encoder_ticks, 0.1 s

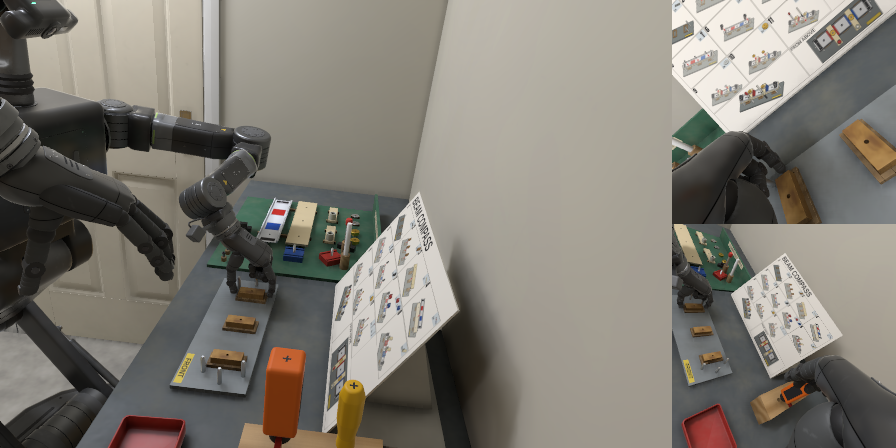R joints 110 55 -70 70 108 -93 -28, 520 -343 327, 0 0 -100, 63 78 0, 96, tips 15 -12 123, 21 106 124, 4 106 125, -13 107 122, -28 104 102. L joints 86 31 -93 114 43 -92 99, 481 87 30, 3 1 -100, -97 -25 -3, 42, tips 16 -7 124, 15 -85 126, 6 -44 66, -10 -42 57, -22 -40 53. Torso joints 267. Base. Camera 846 -651 593, -23 87 -43, 94 31 11
3303,2673,1254,2841,3275,985,1729,96,15,-12,123,21,106,124,4,106,125,-13,107,122,-28,104,102,3026,2397,990,3345,2538,998,3170,42,16,-7,124,15,-85,126,6,-44,66,-10,-42,57,-22,-40,53,267,0,0,2048

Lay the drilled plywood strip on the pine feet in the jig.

3303,2673,1254,2841,3275,985,1729,96,15,-12,123,21,106,124,4,106,125,-13,107,122,-28,104,102,3036,2399,992,3351,2548,994,3170,43,16,-7,124,15,-86,126,6,-44,72,-10,-41,63,-21,-40,58,267,0,0,2048
